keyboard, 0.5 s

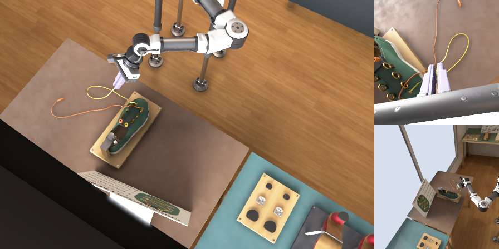R -160 1577 750, -44 83 -35, -49 10 87, 6. Base. Camera 1699, 7 93 35, 100 -8 0

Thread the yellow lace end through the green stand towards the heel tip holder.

> d17 r5 s5 k11 e33 j6 x5
